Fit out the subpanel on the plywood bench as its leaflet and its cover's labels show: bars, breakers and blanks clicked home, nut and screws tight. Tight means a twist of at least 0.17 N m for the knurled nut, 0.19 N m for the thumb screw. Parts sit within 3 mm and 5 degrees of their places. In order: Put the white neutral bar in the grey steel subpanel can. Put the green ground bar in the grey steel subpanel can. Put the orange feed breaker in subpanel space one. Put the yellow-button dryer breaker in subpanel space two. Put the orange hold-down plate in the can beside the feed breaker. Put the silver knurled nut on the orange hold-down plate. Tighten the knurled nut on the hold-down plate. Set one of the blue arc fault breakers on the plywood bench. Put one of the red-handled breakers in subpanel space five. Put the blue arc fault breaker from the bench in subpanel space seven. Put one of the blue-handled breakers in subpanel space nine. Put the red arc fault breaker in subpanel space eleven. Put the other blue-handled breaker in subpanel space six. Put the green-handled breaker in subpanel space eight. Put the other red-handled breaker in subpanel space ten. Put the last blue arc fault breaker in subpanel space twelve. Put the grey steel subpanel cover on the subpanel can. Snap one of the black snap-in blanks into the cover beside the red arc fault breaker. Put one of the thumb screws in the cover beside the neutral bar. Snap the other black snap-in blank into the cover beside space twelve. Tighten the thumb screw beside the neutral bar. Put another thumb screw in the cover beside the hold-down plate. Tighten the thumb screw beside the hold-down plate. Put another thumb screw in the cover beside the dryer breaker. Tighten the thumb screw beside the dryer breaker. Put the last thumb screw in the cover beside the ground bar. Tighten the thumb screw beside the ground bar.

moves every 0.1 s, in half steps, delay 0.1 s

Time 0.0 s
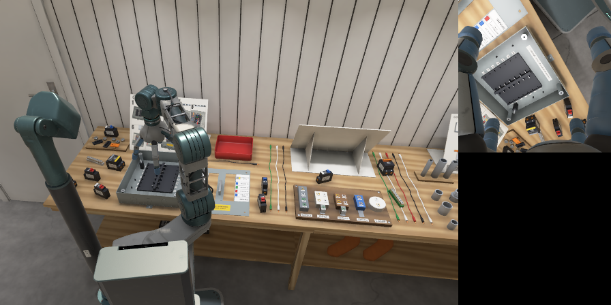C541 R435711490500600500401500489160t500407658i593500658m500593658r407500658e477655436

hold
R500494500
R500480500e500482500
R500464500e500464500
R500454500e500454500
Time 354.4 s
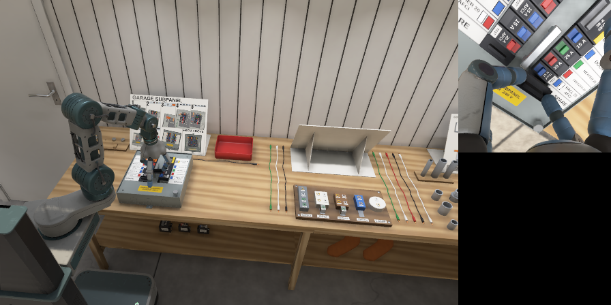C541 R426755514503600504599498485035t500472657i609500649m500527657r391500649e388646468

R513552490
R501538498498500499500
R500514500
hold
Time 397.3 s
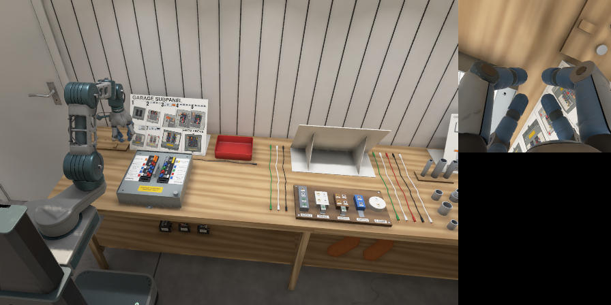C541 R369752576500600499535501594033t500474657i526500657m500526658r474500658e367657511

R425500581503434500500
R425500581502436501500
R428502581500436500500
R431504578501436498500
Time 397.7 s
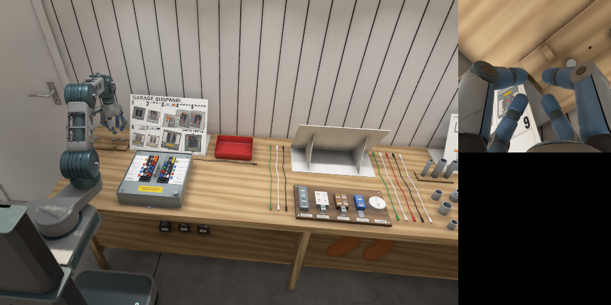C541 R353752593500600499487501599033t500474657i526500657m500526658r474500658e358667525

R443514562503448500500
R459528544502462501500
R479546527502480501500
R490562513
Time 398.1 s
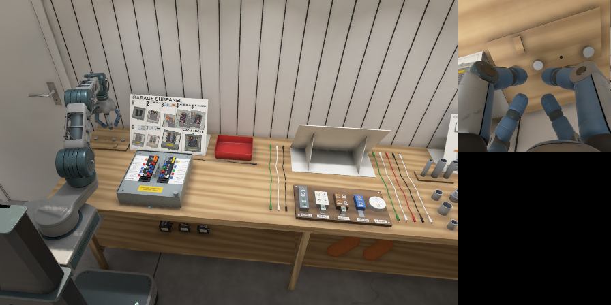C541 R343758603500600499458501591033t500474657i526500657m500526658r474500658e351678534

R498566503
R500562500
R500538500
R500512500
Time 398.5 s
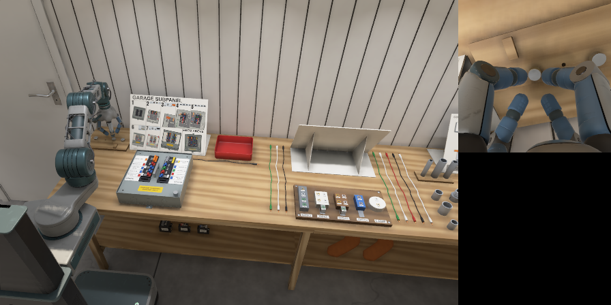C541 R343770604500600499458500591033t500474657i526500657m500526658r474500658e351682536

hold
hold
R500526500
R501548498
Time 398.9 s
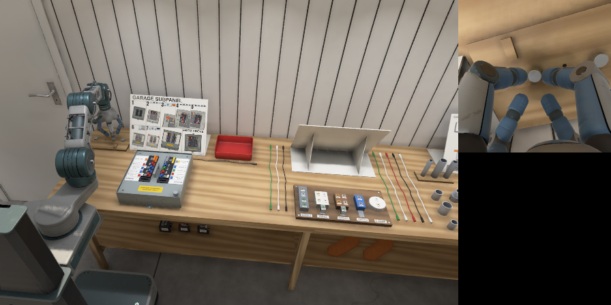C541 R343772604500600500458500591033t500474657i526500657m500526658r474500658e351683536

R501550498
R500536500501500498500
R500520500
hold
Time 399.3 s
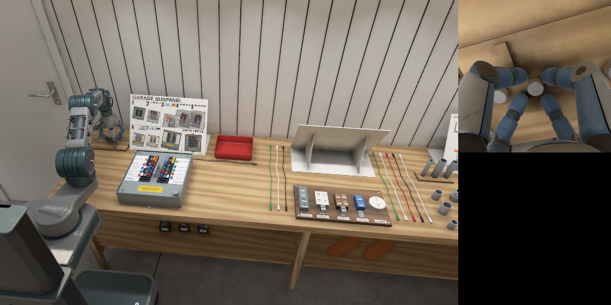C541 R343780604500600500458500591033t500474657i526500657m500526657r474500658e350686538

hold
Rt500506500i494500500m500494500r505500500
Rt500511500i490500500m500489500
Rt500505500i493500500m500495500r506500500
Rt500505500i495500500m500495500r506500500
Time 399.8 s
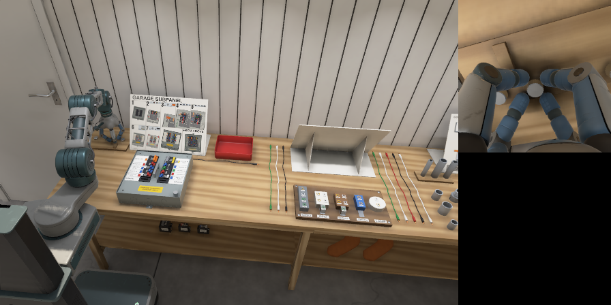C541 R343780604500600500458500591020t500481658i520500658m500520658r478500658e350686538

Rt500500499i500500499m500500499r506500500
Rt500504498i495500498m500495498r504500498
Rt500507497i489500495m500489495r508500495
Rt500511495i483500492m500483492r513500492
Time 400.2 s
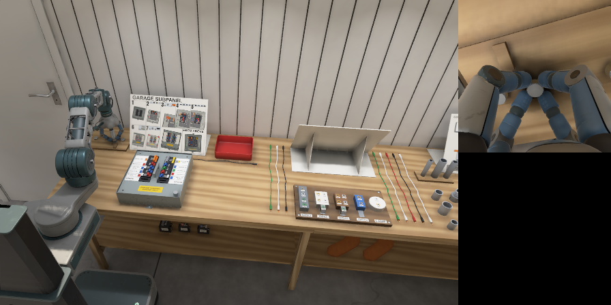C541 R343780604500600500458500591019t500482657i519500658m500519658r482500658e350686538

Rt500507497i488500495m500488495r509500495
Ri489500495
Rr508500496
hold
R500500500
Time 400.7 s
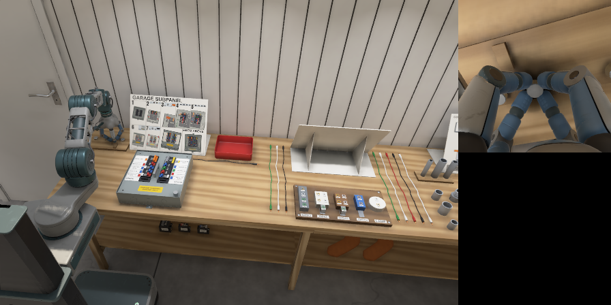C541 R343780604500600500458500591017t500482657i518500657m500518658r482500657e350686538

R500496500
R500490500
R500482500
R500474500
R500456500
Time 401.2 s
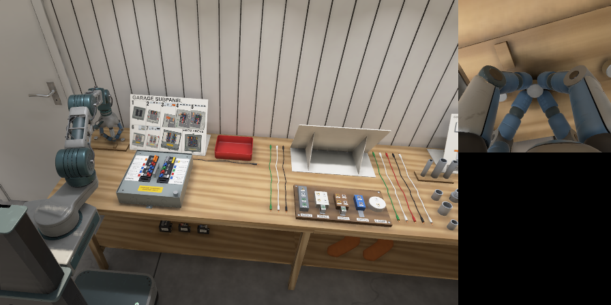C541 R343776604500600500458500591017t500482657i518500657m500519658r482500657e350684537

R500444500e507482488
R500460500e506490492
Rt500507497i488500494m501487494r509500496
R499500502i489500495m501488494r508500496
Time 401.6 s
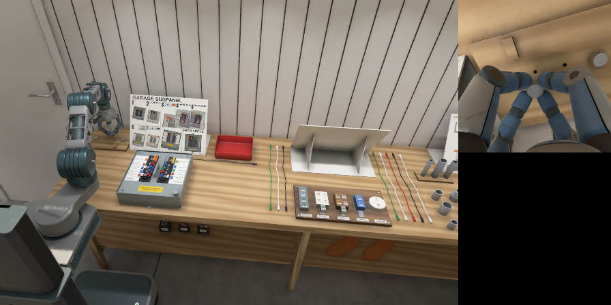C541 R343769604500600500458500591017t500482657i518500657m500519658r482500657e351682535

Rm501488494
R501492498m501488494
R504464498m501488494
R508436493500496500500
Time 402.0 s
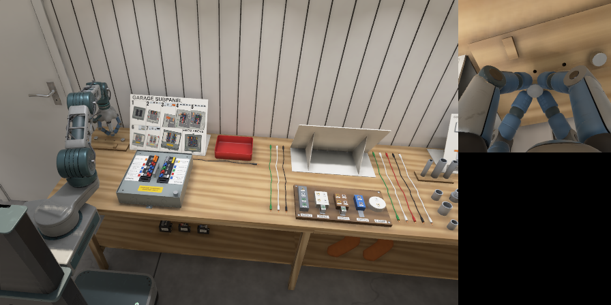C541 R343766604500600500458500591017t500482657i518500657m500518658r482500657e351680535

R523440480500472500500
R540466466499446502500i488500494m501488494r509500496
R551488456499434502500
R553496453498430499500t500508496i486500493m501486493r510500495
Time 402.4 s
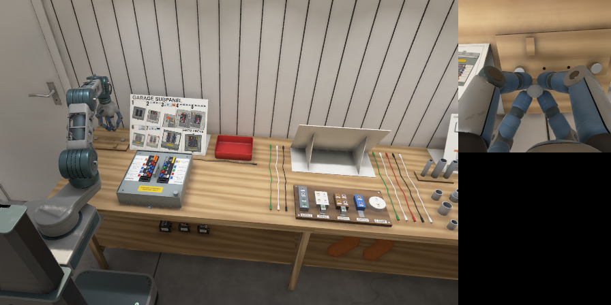C541 R351757597500600500431499572017t500482657i518500657m500518657r482500657e358672528

R551498451498430499500t500509495i485500492m501485492r512500494
R553500453499430502500i484500492m501484492
R554500451499432502500m501484492
R554500451498432499500t500509496m501484492
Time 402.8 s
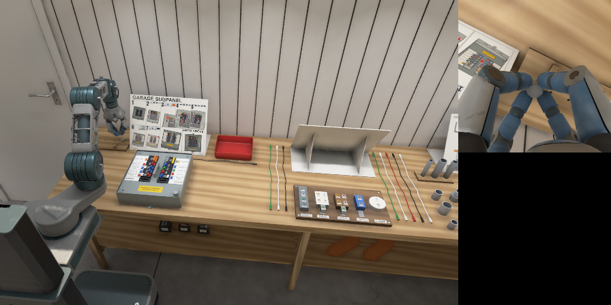C541 R362757587500600500404500529016t500483657i518500657m500518657r482500657e366666520

R551500451498430499500m501484492
R553500453500430500500
R555498454500432500500
R553498453498432499500
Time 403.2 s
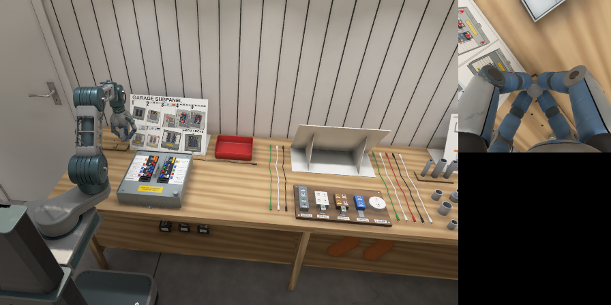C541 R374757577500600500403500478016t500483657i518500657m500518657r482500657e374662511

R553500453497430500500
R554500451499430502500
R554498451500432500500
R552500454500434500500
